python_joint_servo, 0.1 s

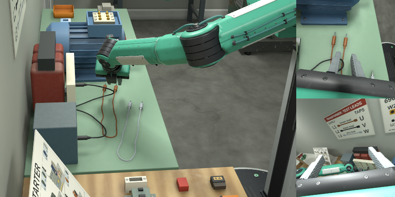R joints 46 38 -11 144 -129 84 49, 506 -177 545, 83 51 -22, 44 -85 -31, 110. L joints 74 13 -103 69 -62 47 -68, 606 -89 72, -17 -59 -79, -96 28 0, 26. Torso joints 734. Camera 876 1427 871, -22 -84 -49, -97 22 5
right.servo_j([0.810, 0.661, -0.186, 2.510, -2.248, 1.465, 0.847])
right.gripper.move(0.110)
left.servo_j([1.283, 0.226, -1.806, 1.199, -1.082, 0.819, -1.185])
left.gripper.move(0.026)
torso.move(0.734)

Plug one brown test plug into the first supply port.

right.servo_j([0.809, 0.662, -0.185, 2.510, -2.247, 1.464, 0.847])
left.servo_j([1.262, 0.178, -1.809, 1.156, -1.090, 0.807, -1.181])
left.gripper.move(0.023)
